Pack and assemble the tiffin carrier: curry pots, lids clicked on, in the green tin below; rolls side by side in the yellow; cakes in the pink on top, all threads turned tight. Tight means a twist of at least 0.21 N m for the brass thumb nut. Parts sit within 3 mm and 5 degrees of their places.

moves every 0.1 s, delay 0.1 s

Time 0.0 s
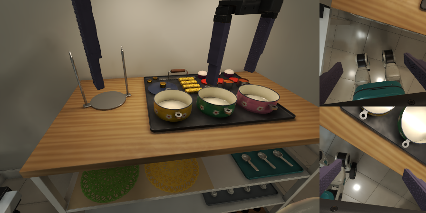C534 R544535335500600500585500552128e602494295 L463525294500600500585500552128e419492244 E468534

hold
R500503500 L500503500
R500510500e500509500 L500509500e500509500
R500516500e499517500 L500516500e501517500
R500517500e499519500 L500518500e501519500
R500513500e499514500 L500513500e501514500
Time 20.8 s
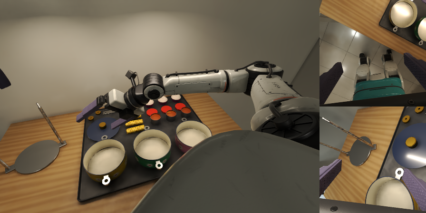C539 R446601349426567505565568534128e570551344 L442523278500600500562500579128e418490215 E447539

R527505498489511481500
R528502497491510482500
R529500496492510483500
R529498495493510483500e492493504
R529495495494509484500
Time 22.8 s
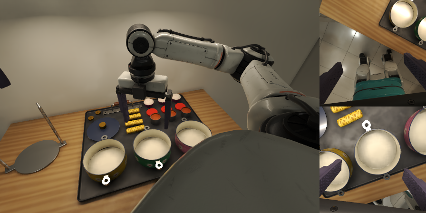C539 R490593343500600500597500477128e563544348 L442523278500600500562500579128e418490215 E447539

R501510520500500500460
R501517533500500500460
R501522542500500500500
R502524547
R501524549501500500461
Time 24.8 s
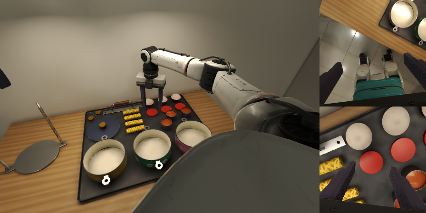C539 R492625405500600500597500476072e542553350 L442523278500600500562500579128e418490215 E447539

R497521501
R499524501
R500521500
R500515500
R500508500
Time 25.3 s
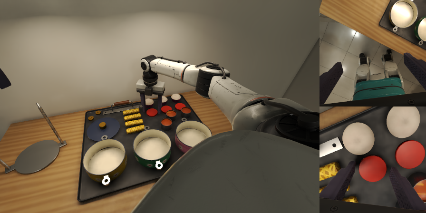C539 R491636405500600500597500477072e539557349 L442523278500600500562500579128e418490215 E447539

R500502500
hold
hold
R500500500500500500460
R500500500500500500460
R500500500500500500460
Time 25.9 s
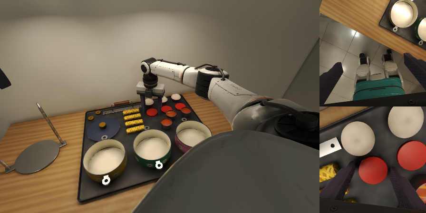C539 R491637405500600500597500477066e539558349 L442523278500600500562500579128e418490215 E447539

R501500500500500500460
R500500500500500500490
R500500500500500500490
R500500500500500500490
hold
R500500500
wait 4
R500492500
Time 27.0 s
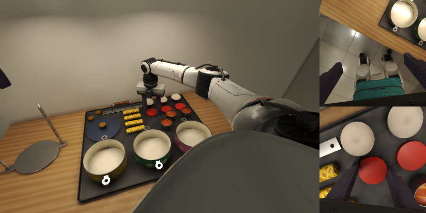C539 R491637405500600500597500477058e540558349 L442523278500600500562500579128e418490215 E447539

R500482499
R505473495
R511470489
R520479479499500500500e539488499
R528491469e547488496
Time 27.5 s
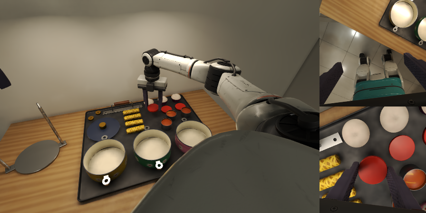C539 R496624400500600501597500477058e551552349 L442523278500600500562500579128e418490215 E447539

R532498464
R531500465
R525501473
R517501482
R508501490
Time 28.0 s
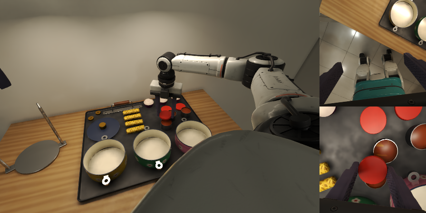C539 R510624385500600500597500477058e572547344 L442523278500600500562500579128e418490216 E447539

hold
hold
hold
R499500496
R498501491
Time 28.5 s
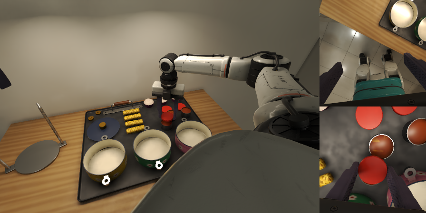C539 R510624383500600500597500477058e573546344 L442524278500600500562500579128e418490215 E447539

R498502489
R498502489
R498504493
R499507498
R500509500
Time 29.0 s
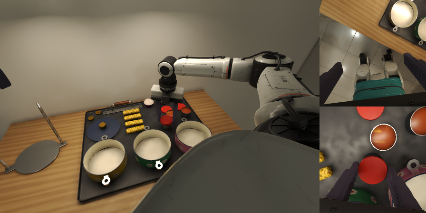C539 R509626379500600500597500477058e574546343 L442523278500600500562500579128e418490215 E447539

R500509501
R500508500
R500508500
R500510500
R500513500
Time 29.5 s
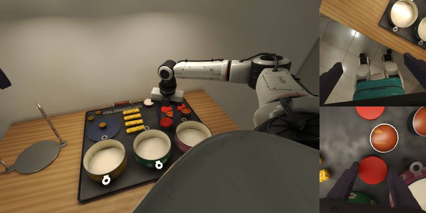C539 R509629380500600500597500477058e574547344 L442524278500600500562500579128e418490216 E447539

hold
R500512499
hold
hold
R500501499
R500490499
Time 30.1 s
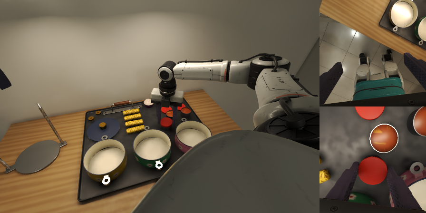C539 R509630380500600500597500477058e574547344 L442524278500600500562500579128e418491216 E447539

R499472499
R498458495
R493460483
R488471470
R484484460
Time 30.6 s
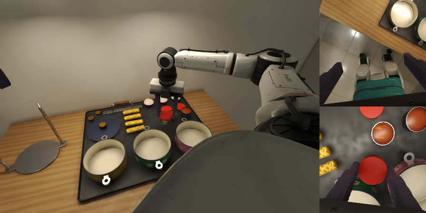C539 R507614374500600500597500477058e576544343 L442523278500600500562500579128e418490216 E447539

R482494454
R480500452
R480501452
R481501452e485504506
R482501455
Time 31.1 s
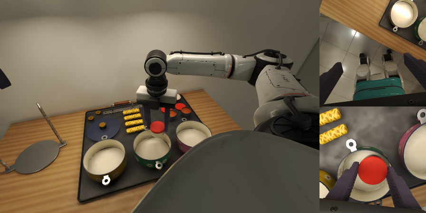C539 R497611349500600500597500477058e571546345 L442523278500600500562500579128e418490215 E447539

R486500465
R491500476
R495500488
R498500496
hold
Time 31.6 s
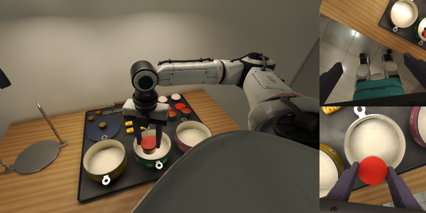C539 R491611335500600500597500477058e565548347 L442523278500600500562500579128e418490215 E447539

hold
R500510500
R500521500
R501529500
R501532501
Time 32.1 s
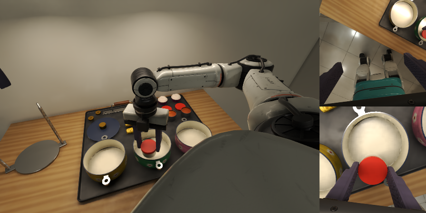C539 R491619335500600500597499477058e565550346 L442523278500600500562500579128e418490215 E447539

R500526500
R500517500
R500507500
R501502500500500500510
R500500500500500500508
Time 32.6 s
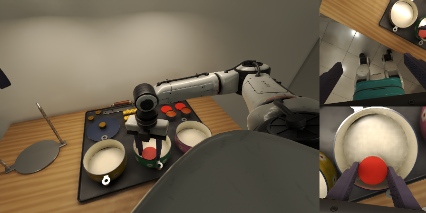C539 R491628335500600500597500477058e565553346 L442523278500600500562500579128e418490215 E447539

hold
R500500500
hold
hold
R500491500 L498500490e496495488
R500480500 L496500478e492491474
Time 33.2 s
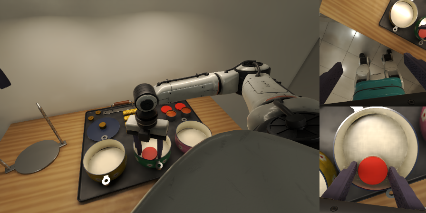C539 R491626335500600500597500477066e565552346 L442524276500600500562500579128e417490213 E447539

R500472500 L493499463e489486458
R500471502500499500506 L491499454e491484448
R502480510500496500500 L492500460e495487453
R505492520500492500500 L495500472e499492468
R508501532500488500500 L498500487e501496484
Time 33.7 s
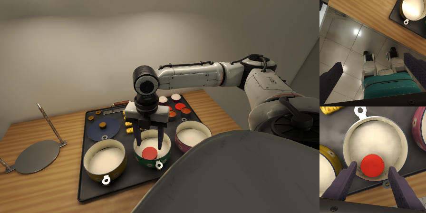C539 R493615340500600500599500483072e568548346 L438524257500600501562500579128e414483191 E447539

R510503540500485500500
R511503544500483500500 L500500500
R511503545500482500500
R512504546501482500500
R511505546501482500500
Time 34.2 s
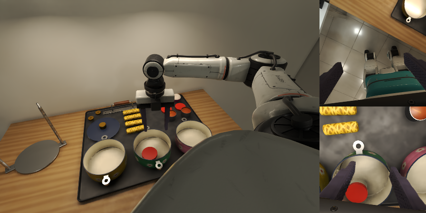C539 R499617363500600499599500515072e571546344 L438523256500600500562500579128e414483190 E447539

R511505546501481500500
R511506546501481500500
R512507546501482500500
R511508546501482500500
R511508546501481500500e484502505
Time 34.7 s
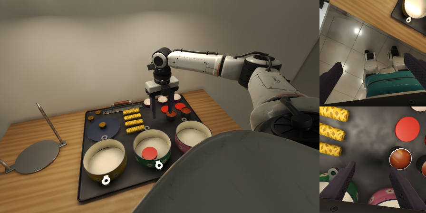C539 R505620388500600499588501547072e567549346 L438523256500600500562500579128e414483190 E447539

R511508546501482500500
R510507543501483500500
R508507538502485499500
R506505528502489499500
R504503518501493500500
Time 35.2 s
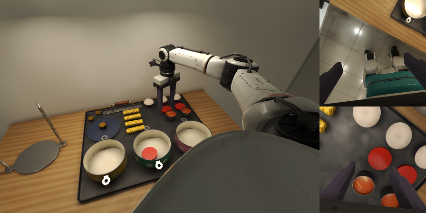C539 R511624409500600499571501570072e555551349 L438524256500600500562500579128e414483190 E447539

R501501509501496500500
hold
hold
hold
R500508500
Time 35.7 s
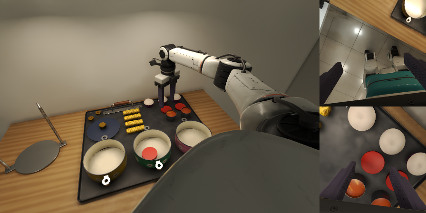C539 R511624411500600500569500573072e553551349 L438524256500600500562500579128e414483190 E447539

R499516500
R499522500
R499524500
R499521500
R500515500
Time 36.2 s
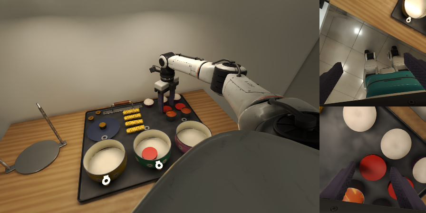C539 R510635411500600499569500573072e550555349 L438524256500600500562500579128e414483190 E447539

R501507500
R500502500
hold
R499501500500500500460
R499501500500500500460
R499501500500500500460
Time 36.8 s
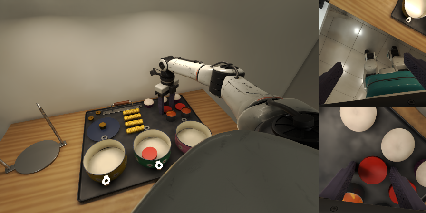C539 R510637411500600500569500573064e550556349 L438524256500600500562500579128e414483190 E447539

R500501500500500500460
R500501500500500500490
R500501500500500500490
R500501500500500500490
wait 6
R500491500
R500480500
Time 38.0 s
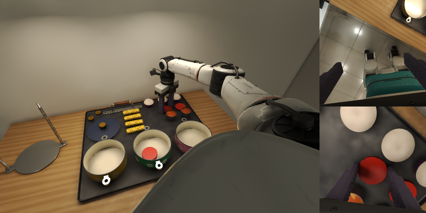C539 R510636411500600500569500573058e550556348 L438524256500600500562500579128e414483190 E447539

R500470499
R501467495
R502478484
R504493472
R505502470 L500500500
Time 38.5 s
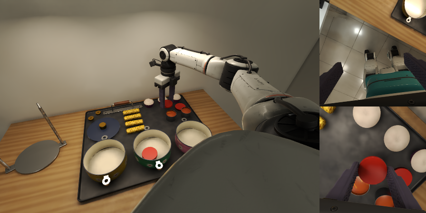C539 R511624404500600501569499573058e561551348 L438524256500600500562500579128e414483190 E447539

R504503475
R501502485
R500501495
hold
hold
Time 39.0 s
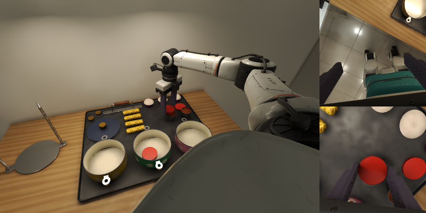C539 R512624397500600500569500573058e567550346 L438524256500600500562500579128e414483190 E447539

R503501497
R507501494
R509501493
R508502493
R505504496
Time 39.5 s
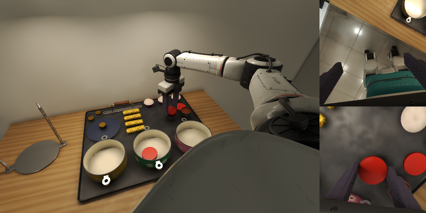C539 R515625395500600500569500573058e571548345 L438524256500600500562500579128e414483190 E447539

R502507499
R500508500
R500509500
R500509500
R500509500
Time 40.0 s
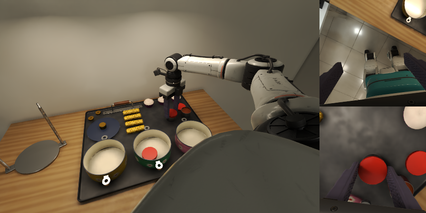C539 R516629394500600500569500573058e571549345 L438524256500600500562500579128e414483190 E447539

R500510500
R500513500e498500501
R500514500
hold
hold
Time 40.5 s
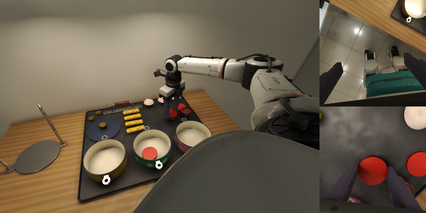C539 R516630395499600500569500573058e570549345 L438524256500600500562500579128e414483190 E447539

hold
R501502500
R500492498
R495477491
R488465483
R481468472
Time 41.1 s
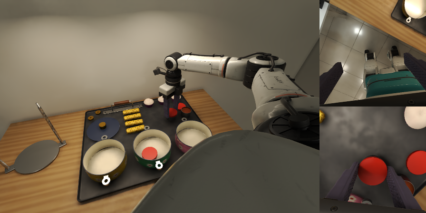C539 R514623392500600500569500573058e572546344 L438523256500600500562500579128e414483190 E447539

R476476464
R474479461
R473480460
R473486459
R472494458
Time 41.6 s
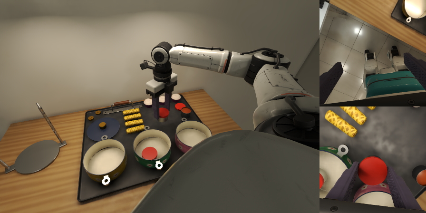C539 R501611372500600501569499573058e570546345 L438523256500600500562500579128e414483190 E447539

R472500458
R473504460e481504506
R479505469e485505504
R486504479e489506502
R494503489e494503501
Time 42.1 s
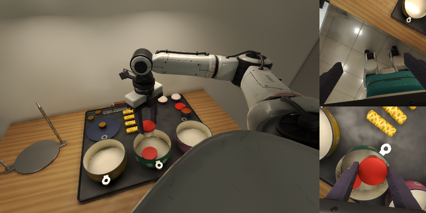C539 R488611353500600500569500573058e562549347 L438524256500600500562500579128e414483190 E447539

Re498499501
hold
hold
R500500500
R500506500
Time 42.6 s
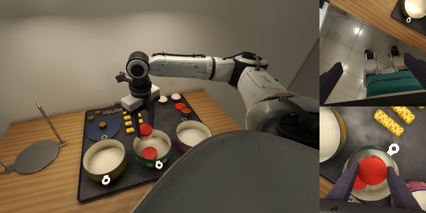C539 R486611351500600500569500573058e562548348 L438523256500600500562500579128e414482190 E447539

R500515500
R500524500
R500531501
R500529500
R500521500
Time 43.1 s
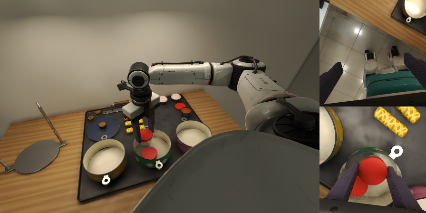C539 R487623351500600500569500573058e561552347 L438523256500600500562500579128e414482190 E447539

R500512500
hold
R500501500500500500510
R500500500500500500508
hold
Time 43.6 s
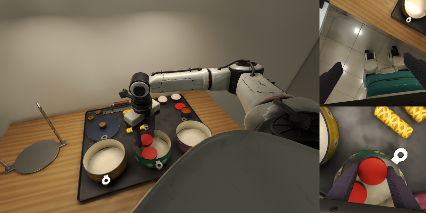C539 R486627351500600500569500573058e561553347 L438523256500600500562500579128e414483190 E447539

hold
hold
hold
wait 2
R500491500
R500481500
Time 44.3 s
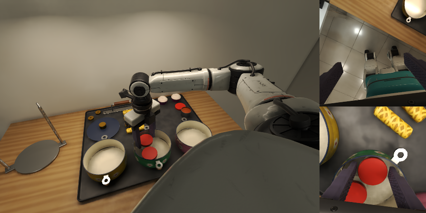C539 R486626351500600500569500573066e561553347 L438523256500600500562500579128e414482190 E447539

R500473501
R502471503500500500506
R508480512500499500500
R515493523500498500500
R523501533501498501500
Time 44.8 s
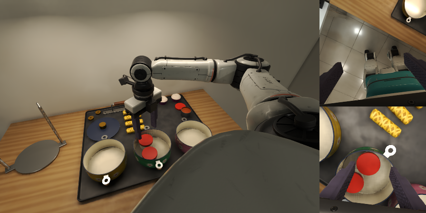C539 R490615356500600500567500574072e565549347 L438523256500600500562500579128e414482190 E447539

R527503540501497501500
R529504543501497501500
R529504543501497501500
R529505543502497501500
R529506543502497501500
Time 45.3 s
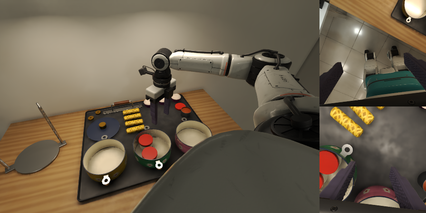C539 R505617379497600501563501577072e574545343 L438523256500600500562500579128e414483190 E447539

R529507542501497501500
R529507542501497501500
R529507543502496501500
R529507543502496501500e495500502
R528507542502497501500
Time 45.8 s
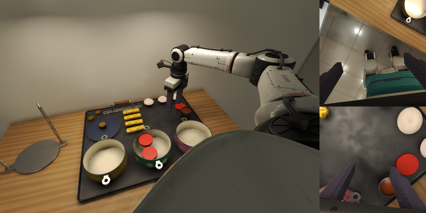C539 R522621402495600502558501582072e574546343 L438523256500600500562500579128e414483190 E447539

R525507539502498501500
R520506530502498500500
R513503521502498500500
R506501511
hold
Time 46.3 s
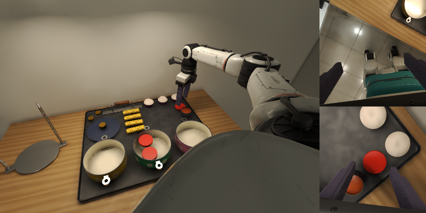C539 R531624416493600504555501584072e568548346 L438524256500600500562500579128e414483190 E447539

hold
hold
R499508501
R499516501
R497522501
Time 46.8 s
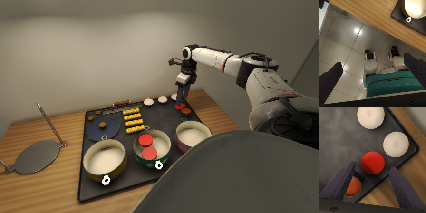C539 R531627416493600504555500584072e567549346 L438524256500600500562500579128e414483190 E447539

R497524502
R498522502
R499515501
R499508500
hold
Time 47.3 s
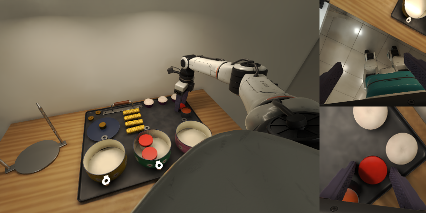C539 R530637417493600504555500583072e563553346 L438524256500600500562500579128e414483190 E447539

hold
R500501500500500500460
R500501500500500500460
R500501500500500500460
R500501500500500500460
R500501500501500500490
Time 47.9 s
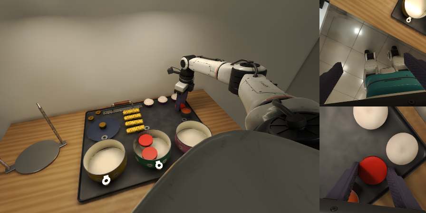C539 R530637417493600504555500584058e563553346 L438524256500600500562500579128e414483190 E447539

R500501500500500500490
R500501500500500500490
hold
hold
hold
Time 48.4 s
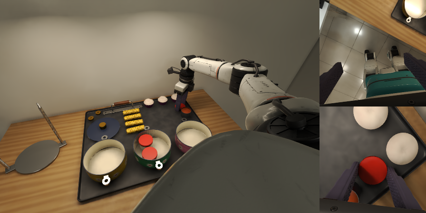C539 R530637417493600504555500584058e563553346 L438524256500600500562500579128e414483190 E447539

hold
R500491500
R500479500
R500469499
R500467495
R501479483
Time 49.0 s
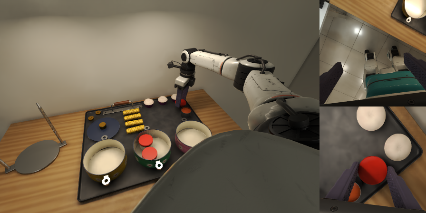C539 R530625416493600505555499584058e568549346 L438524256500600500562500579128e414483190 E447539

R503494470
R504502468
R503503474
R501503485
hold
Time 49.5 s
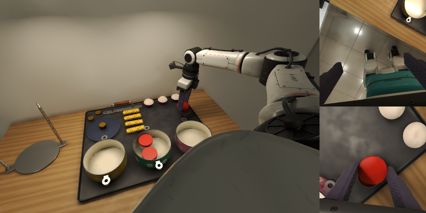C539 R531624403494600505555499583058e580543341 L438524256500600500562500579128e414483190 E447539

hold
hold
R504500498
R508500495
R510501494
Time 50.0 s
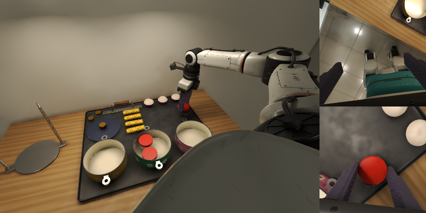C539 R533624402494600505555500584058e582542340 L438524256500600500562500579128e414483190 E447539

R509502494
R506505496
R503507499
R500508500
R500508500
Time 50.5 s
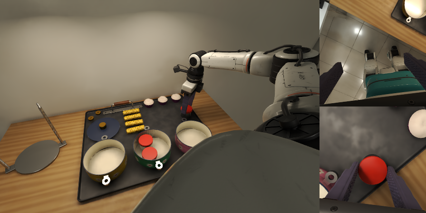C539 R535627400493600505555500584058e583541339 L438524256500600500562500579128e414483190 E447539

R500509500
R500509500
R500510500
R500513500
R500513500
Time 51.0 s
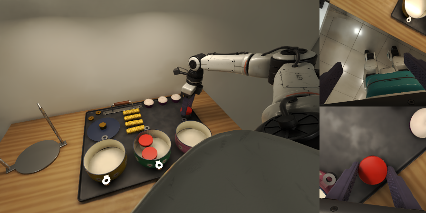C539 R536629401493600505555500583058e583542340 L438524256500600500562500579128e414483191 E447539

hold
R500512500
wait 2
R500502500
R499492499
R496477495499497500500
R492464488500494500500
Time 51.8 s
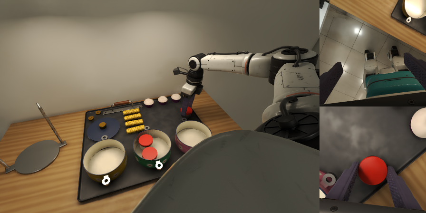C539 R535627399493600504555500584058e584540338 L438523256500600500562500579128e414482189 E447539

R487462478500490500500
R482466471500486500500
R479477466499484500500
R477488462499483500500
R476495461499482500500
